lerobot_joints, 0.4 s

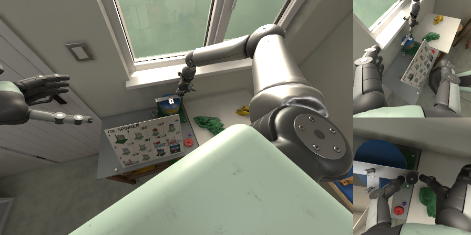R joints 98 53 -126 86 -49 -5 -144, 613 -411 214, 27 -5 -96, -5 -100 4, 31, tips 0 -25 145, 23 101 131, 0 23 147, -23 97 134. L joints 72 60 -37 130 -68 19 173, 458 87 585, 23 -78 -59, -97 -15 -18, 126, tips 0 76 145, 23 -74 147, 0 -74 147, -23 -74 147. Torso joints 843. Base. Camera 115 -38 837, 46 -30 -84, -54 -84 0
{"right_j1.pos": 97.6, "right_j2.pos": 53.0, "right_j3.pos": -125.9, "right_j4.pos": 86.4, "right_j5.pos": -49.0, "right_j6.pos": -4.9, "right_j7.pos": -143.7, "right_grip.pos": 24, "right_thumb_x.pos": 0.0, "right_thumb_y.pos": -25.4, "right_thumb_z.pos": 144.7, "right_index_x.pos": 23.0, "right_index_y.pos": 100.9, "right_index_z.pos": 130.8, "right_middle_x.pos": 0.0, "right_middle_y.pos": 23.2, "right_middle_z.pos": 146.7, "right_ring_x.pos": -23.0, "right_ring_y.pos": 96.9, "right_ring_z.pos": 134.1, "left_j1.pos": 71.5, "left_j2.pos": 60.2, "left_j3.pos": -37.2, "left_j4.pos": 130.4, "left_j5.pos": -67.9, "left_j6.pos": 18.9, "left_j7.pos": 172.6, "left_grip.pos": 100, "left_thumb_x.pos": 0.0, "left_thumb_y.pos": 75.7, "left_thumb_z.pos": 144.9, "left_index_x.pos": 23.0, "left_index_y.pos": -74.1, "left_index_z.pos": 146.5, "left_middle_x.pos": 0.0, "left_middle_y.pos": -74.1, "left_middle_z.pos": 146.5, "left_ring_x.pos": -23.0, "left_ring_y.pos": -74.1, "left_ring_z.pos": 146.5, "t1.pos": 843.1, "forward.pos": 0.0, "left.pos": 0.0, "turn_left.pos": 0.0}

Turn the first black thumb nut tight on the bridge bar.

{"right_j1.pos": 97.1, "right_j2.pos": 52.7, "right_j3.pos": -125.2, "right_j4.pos": 86.4, "right_j5.pos": -50.1, "right_j6.pos": -5.8, "right_j7.pos": -140.0, "right_grip.pos": 17, "right_thumb_x.pos": 0.0, "right_thumb_y.pos": -21.4, "right_thumb_z.pos": 144.7, "right_index_x.pos": 23.0, "right_index_y.pos": 102.5, "right_index_z.pos": 129.2, "right_middle_x.pos": 0.0, "right_middle_y.pos": 18.1, "right_middle_z.pos": 146.7, "right_ring_x.pos": -23.0, "right_ring_y.pos": 102.8, "right_ring_z.pos": 129.1, "left_j1.pos": 71.5, "left_j2.pos": 60.3, "left_j3.pos": -37.2, "left_j4.pos": 130.4, "left_j5.pos": -67.9, "left_j6.pos": 18.9, "left_j7.pos": 172.6, "left_grip.pos": 100, "left_thumb_x.pos": 0.0, "left_thumb_y.pos": 75.8, "left_thumb_z.pos": 144.9, "left_index_x.pos": 23.0, "left_index_y.pos": -74.1, "left_index_z.pos": 146.5, "left_middle_x.pos": 0.0, "left_middle_y.pos": -74.1, "left_middle_z.pos": 146.5, "left_ring_x.pos": -23.0, "left_ring_y.pos": -74.1, "left_ring_z.pos": 146.5, "t1.pos": 843.1, "forward.pos": 0.0, "left.pos": -0.1, "turn_left.pos": 0.0}
